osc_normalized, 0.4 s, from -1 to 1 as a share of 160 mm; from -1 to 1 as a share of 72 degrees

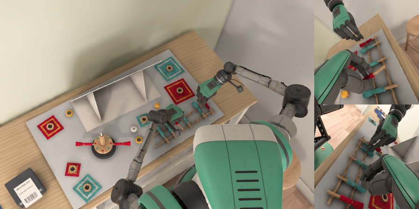R 390 -342 892, 0 11 -99, 3 99 11, 0, tips 15 42 124, 23 50 125, 6 50 125, -10 40 65, -22 39 59. L 379 -163 885, -2 -10 -99, -17 98 -10, 8, tips 15 -34 125, 24 -57 125, 6 -56 126, -10 -42 57, -22 -41 52. Base. Camera -45 374 2261, 35 -33 -88, -57 -82 8

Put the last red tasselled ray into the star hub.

[-0.028, -0.096, -0.042, 0.000, 0.000, 0.014, 0.70, -0.004, -0.138, 0.024, 0.016, 0.120, 0.015, 0.011, 0.125, 0.017, 0.000, 0.000, 0.017, 0.003, 0.000, 0.006, 0.000, 0.000, 0.000, 0.000, 0.000, 0.000, 1.00, 0.000, 0.000, 0.000, 0.000, 0.000, 0.000, 0.000, 0.000, 0.000, 0.000, 0.000, 0.000, -0.004, -0.011, -0.010, 0.000, 0.000, 0.000]
